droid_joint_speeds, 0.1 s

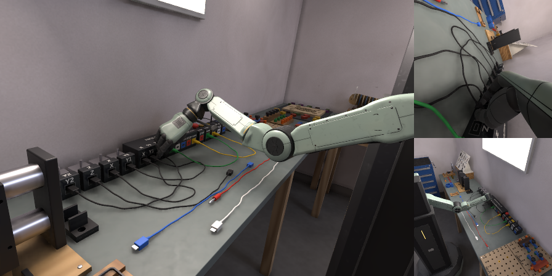R joints 99 52 56 43 -89 -108, 107 -760 43, 5 -50 -86, 100 9 0, 5, tips 22 40 148, 21 75 151, 9 54 76, -14 52 67. Torso joints 468. Base. Camera 753 -140 425, -79 -52 -33, -57 81 9

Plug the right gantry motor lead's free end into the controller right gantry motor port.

[0.01, -0.05, 0.29, 0.00, -0.18, 0.16, 0.96, -0.004, -0.014, 0.002, 0.000, 0.000, 0.000, 0.000, 0.000, 0.000, 0.000, 0.000, 0.000, 0.001, 0.000, 0.000, 0.00]
